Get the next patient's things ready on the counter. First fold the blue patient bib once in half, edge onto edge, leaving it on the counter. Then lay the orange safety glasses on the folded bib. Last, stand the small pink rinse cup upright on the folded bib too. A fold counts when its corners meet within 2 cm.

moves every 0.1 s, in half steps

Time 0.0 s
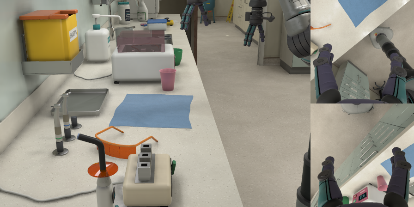C519 R586563587500600500428500430083t500450596i508549597m492549597e637502600 L529540536500600500572500569083t500550596i508451597m492451597e584498542

hold
R500504498500494500500t500504500i500496500m500496500 L495512507500496500500t500496500i500504500m500504500
R499512494500486500500t500507500i500493500m500493500 L487532520500488500500t500493500i500507500m500507500
R497520490500478500500t500510500i500490500m500490500 L479554534500480500500t500490500i500510500m500510500
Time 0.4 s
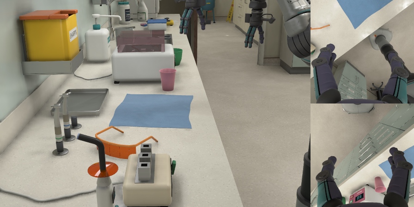C519 R586565587500600500433500426077t500455596i508544597m492544597e637503600 L527544539500600500568500574078t500545596i508456597m492456597e583499544

R498524488500472500500t500511500i500490500m500490500 L472572545500474500500t500489500i500511500m500511500
R498528486500468500500t500509500i500489500m500489500 L469582550500472500500t500491500i500511500m500511500
R496532483500464500500t500507500i500489500m500489500 L467586554500470500500t500493500i500511500m500511500
R496534481500460500500t500505500i500496500m500496500 L467588554500468500500t500495500i500511500m500511500
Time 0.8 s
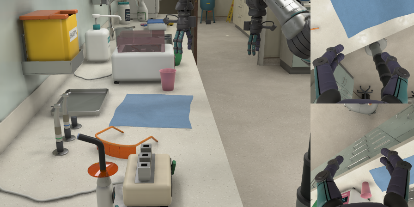C519 R585571583500600500454500411054t500466597i508531597m492531597e634505600 L520562550500600500551500586054t500534596i508469597m492469597e576508551

R496536481500458500500t500505500i500496500m500496500 L467588554500468500500t500495500i500511500m500511500
R498536482500460500500t500502500i500500499m500500499 L467588554500470502500t500494500i500506500m500506500
R498534482500462500500t500506500i500490499m500490499 L466588556502470502500t500493500i500505500m500505500
R498530484500464500500t500498500i500499500m500499500 L467584552502470500500t500492500i500504500m500504500
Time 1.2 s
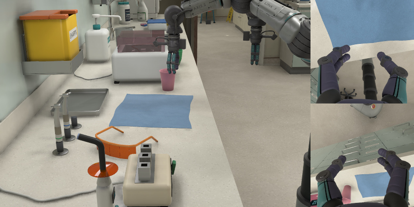C519 R584579580500600500481500402045t500470597i508526597m492526597e630509601 L513581562500600500530500595039t500528596i508477597m492477597e568522556

R498526486500468500500t500500499i500499500m500499500 L469578548500472500500t500497500i500501500m500501500
R497522490500476500500t500504499i500498500m500498500 L474566541500476500500t500491498i500510498m500510498
R499516492500482500500t500503500i500501500m500501500 L482550532500482500500t500498500i500501500m500501500
R499510494500488500500 L487530520500488500500t500496499i500503499m500503499
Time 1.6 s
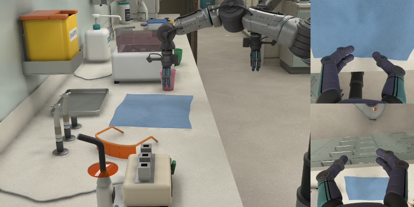C519 R584583577500600500498500400043t500472596i508526597m492526597e627512600 L508594570500600500514500599028t500521596i508482597m492482597e561536557

R501504496500494500500 L495512507t500500501i500497500m500497500
Lt500499500i500498500m500498500
hold
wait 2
R500502500 L500502500
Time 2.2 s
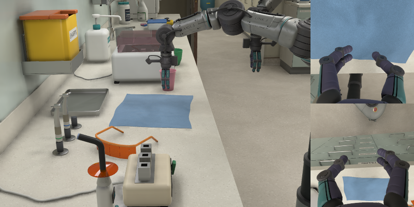C519 R584583577500600500500500400045t500472596i508528597m492528597e626513600 L508595570500600500513500599029t500521596i508480596m492480596e560538556

R500510500e499514504 L500510500e501514504
R500526500e499530504 L500526500e503530504
R500542500e500540500 L500542500e502540502
R502550500e498544498 L500550500e500544500
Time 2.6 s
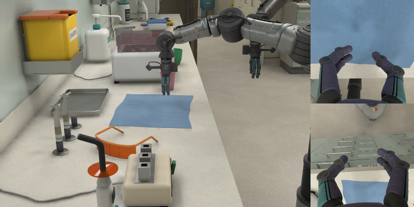C519 R584590577500600500500500400045t500472596i508528597m492528597e626518601 L508602570500600500513500599029t500521596i508480596m492480596e560544557

R502548500e498544500 L500546498e500544500
R500540500e500542500 L500540500e502540500
R500528500e504536501 L502528500e502534500
Re506520501 Le502518500
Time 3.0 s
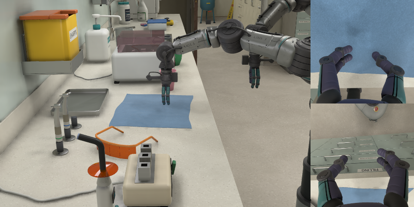C519 R584598577500600500500500400045t500472596i508528597m492528597e626527601 L508610570500600500513500599029t500521596i508480596m492480596e560553557

hold
L500498500
hold
hold
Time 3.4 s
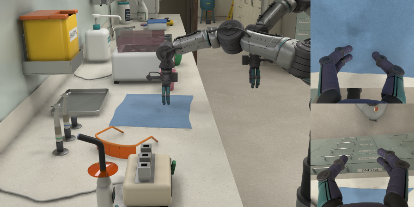C519 R584598577500600500500500400045t500472596i508528597m492528597e626528601 L508609570500600500513500599029t500521596i508480596m492480596e560553557

L500504500
L498514500
L498522500
L498526500500502500500
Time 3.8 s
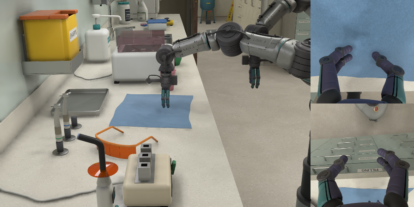C519 R584598577500600500500500400045t500472596i508528597m492528597e626528601 L507613570500600500513500599029t500521596i508480596m492480596e559555556

L498526500
L500522500
L500514500
L500506498t500501500
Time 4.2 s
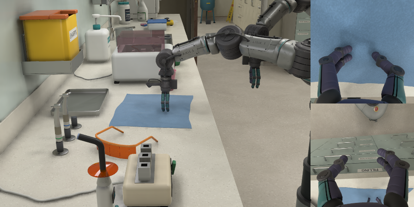C519 R584598577500600500500500400045t500472596i508528597m492528597e626528601 L507616570500600500514500599029t500520596i508480596m492480596e559558556

L500504498
L500504500500500500500
Lt500501501i500499501m500499501
hold
L500506500
hold
Li500499501
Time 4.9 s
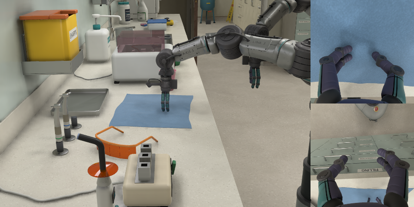C519 R584598577500600500500500400045t500472596i508528597m492528597e626528601 L507615570500600500514500599029t500521596i508480597m492480597e559557556

L500506498m500499501
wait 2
L500506500t500498500i500502500m500502500
L500504500t500495500i500505500m500505500
hold
Lt500495500i500505500m500505500
Lt500495500i500505500m500505500
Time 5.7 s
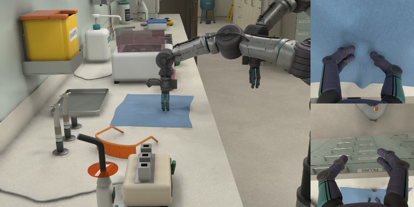C519 R584598577500600500500500400045t500472596i508528597m492528597e626528601 L507615570500600500514500599021t500517596i508484597m492485597e559557556

Lt500495500i500505500m500505500
Lt500495500i500505500m500505500
Lt500495500i500505500m500504500
Lt500495500i500505500m500504500
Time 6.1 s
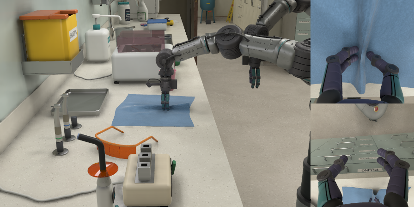C519 R584598577500600500500500400045t500472596i508528597m492528597e626528601 L507615570500600500514500599010t500511596i508490596m492490596e559557556

Lt500496500i500504500m500504500
Lt500496500i500504500m500504500
Lt500496500i500504500m500504500
Lt500496501i500504501m500504501
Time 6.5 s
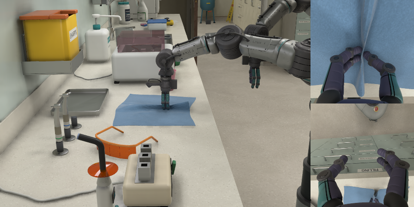C519 R584598577500600500500500400045t500472596i508528597m492528597e626528601 L507616570500600500514500599000t500506595i508495596m492495596e559557556

Lt500496501i500504501m500504501
L500506498t500496500i500505500m500505500
Lt500499499i500507499m500507499
L500506500t500497499i500503499m500503499
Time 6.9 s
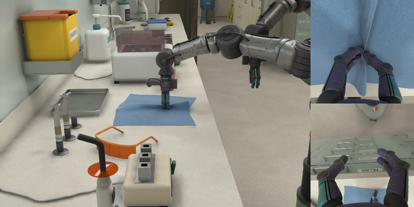C519 R584598577500600500500500400045t500472596i508528597m492528597e626528601 L507615570500600500514500599000t500507597i508497598m492497598e559557556

Lt500483490i500513493m500513493
L502504500t500472479i500521485m500521485
R500500500 Lt500469470i500526479m500526479
Lt500470471m500525480
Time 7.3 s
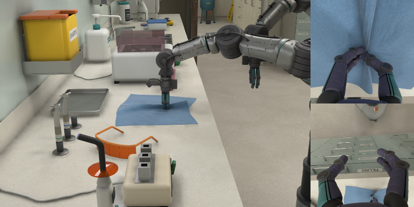C519 R584598577500600500500500400045t500472596i508528597m492528597e626528601 L507615570500600500514500599000t500504596i508498597m492498596e559557556

L500502500t500471472i500525481m500525481
hold
hold
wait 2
Le497496496
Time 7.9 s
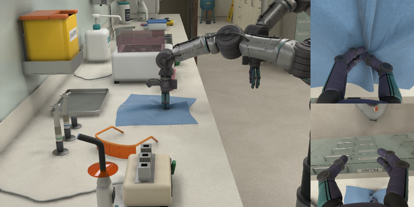C519 R584598577500600500500500400045t500472596i508528597m492528597e626528601 L507616570500600500514500599000t500504595i508498596m492498596e559557556

Le493488489
hold
R490500499499500504500 L502502500e495488489
R468502498500500514500 L508502501500498500500e499484494
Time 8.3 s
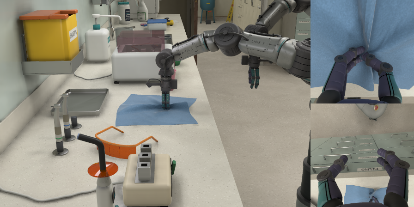C519 R582598577498600500500500400045t500472596i508528597m492528597e626528600 L507616570500600500514500599000t500503595i508498596m492498596e558555554

R444504495501500522500 L514500504500496500500e506480501
R430504495500500528500 L518500504500496500500e513482510
R424506494500500532500 L519500507500496500500
R430506495500500530500e481524489 L521500509500494500500t500471473
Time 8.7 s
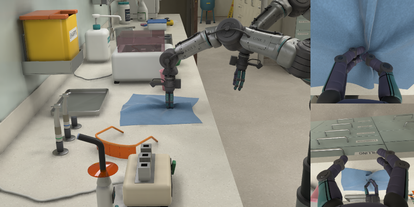C519 R567599576477597501500501400045t500472596i508528597m492528597e622531597 L511616571500600500510500599000t500503595i508499596m492498596e560551556

R458504496500500518500 L519498507500494500500
L512498504
R500500500500500502500
hold
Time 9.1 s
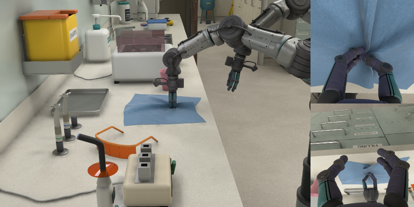C519 R563599576471596500500500400045t500472596i508528597m492528597e621533597 L513615572500600500508500600000t500503595i508499596m492498596e561549557

hold
hold
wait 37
R490504499497500510500t500497500i500503500m500503500e499504506 L508500503501502496500
R480510499495500522500t500494500i500506500m500506500e499508510 L513500506501506494500
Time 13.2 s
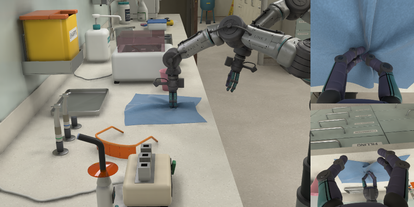C519 R562600576467594499499499400047t500471596i508529597m492529597e621534597 L514615572501600500509500600000t500503595i508499596m492498596e561549557

R474512501494502527500t500491500i500509500m500509500e497508508 L517498506499510494500
R470514498494502529500t500489500i500510500m500510500e496508501 L519496507499510492500
R466516497494502531500i500508500m500508500e493510493 L521498509501510492500
R464516497494502531500e490512485 L523498509501512492500
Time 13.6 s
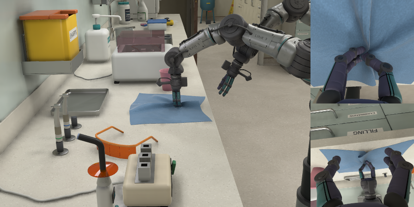C519 R555603576447585496499494400068t500460597i508539597m492539597e620536597 L518615574507600500517499599000t500503595i508499596m492498596e562548558

R458516498494502531500e485522488 L523498509499512490500
R452516498494500531500e482538502 L521498511499510490500
R452516498494500527500e482548512 L517498508499508492500
R460514499495502522500e486550516 L513498506501508494500
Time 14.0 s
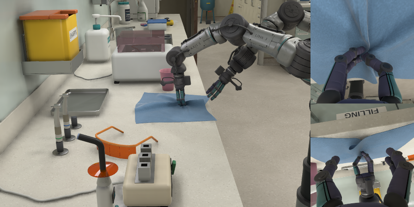C519 R545607575431572493500490401070t500459597i508540597m492540597e616543597 L522615576513599499524498597000t500503595i508499596m492498596e563548559

R476508499e492534513 L510498503
R492502501499500504500e497514506
hold
R500498500
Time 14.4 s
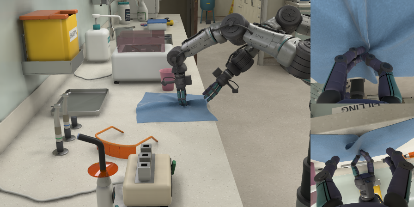C519 R543607575428569493500489401070t500459597i508540597m492540597e615547599 L523615576514599499525497597000t500503595i508499596m492498596e564548559

hold
hold
R492514503t500502500i500499500m500499500e494520501
R481526506t500505500i500496500m500496500e491540505
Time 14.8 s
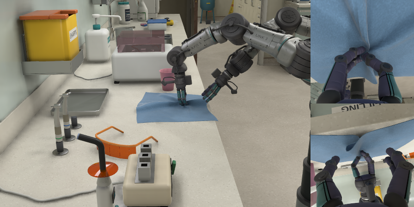C519 R541609576428569493500489401069t500460597i508540597m492540597e615549599 L523615576514599499525497597000t500503595i508499596m492498596e564548559

R477532505e491554507
R479528505i500496500m500496500e491554505
R488516502i500496500m500496500e497536506
Rt500502500i500496500m500496500e501516506
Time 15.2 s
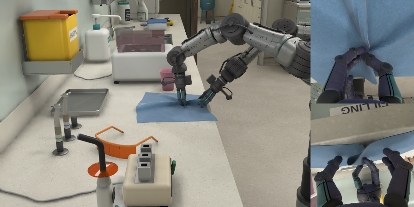C519 R538614576428569493500489401060t500463597i508535597m492535597e614558600 L523615576514599499525497597000t500503595i508499596m492498596e564548559

Ri500496500m500496500
R500500498t500503500i500496500m500496500
R501500496t500503500i500495500m500495500e501508504
Rt500503500i500495500m500495500e501510506
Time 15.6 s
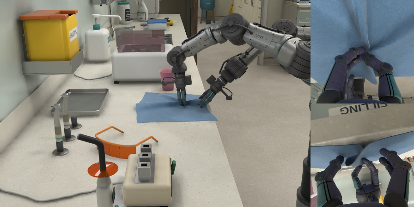C519 R538614576428569493500489401052t500466596i508530597m492530597e614560601 L523615576514599499525497597000t500503595i508499596m492498596e564548559

R501498496t500503500i500495500m500495500
Rt500503500i500495500m500495500e501512506
R501500496t500503500i500495500m500495500
R500500498t500503500i500495500m500495500
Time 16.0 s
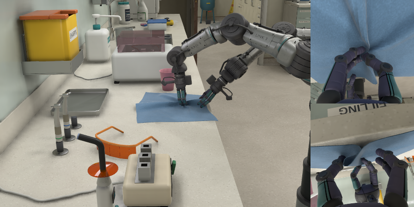C519 R538614575428569493500489401044t500470596i508525597m492525597e614562602 L523615576514599499525497597000t500503595i508499596m492498596e564548559

Rt500503500i500495500m500495500e501508504
R500498498t500504500i500495500m500495500
Ri500495500m500495500
Rt500504500i500495500m500495500
